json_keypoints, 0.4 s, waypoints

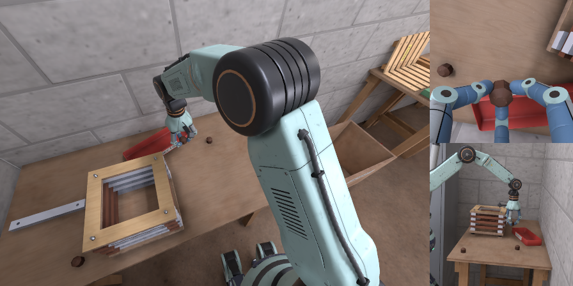R 501 225 131, 1 0 -100, 13 99 0, 23, tips 0 -20 146, 17 11 145, -16 10 146. Base. Head -13 53. Camera 47 194 681, 59 -13 -80, -22 -98 0
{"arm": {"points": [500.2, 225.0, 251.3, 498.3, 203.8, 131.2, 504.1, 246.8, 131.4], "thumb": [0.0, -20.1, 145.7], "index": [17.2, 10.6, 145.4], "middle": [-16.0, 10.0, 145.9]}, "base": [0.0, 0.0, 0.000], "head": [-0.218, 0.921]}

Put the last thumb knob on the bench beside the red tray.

{"arm": {"points": [532.3, 192.0, 190.9, 523.8, 182.1, 70.8, 543.0, 203.3, 71.1], "thumb": [1.0, -10.4, 141.1], "index": [5.8, 3.4, 139.7], "middle": [-5.8, 2.3, 140.9]}, "base": [-0.1, -0.1, 0.000]}
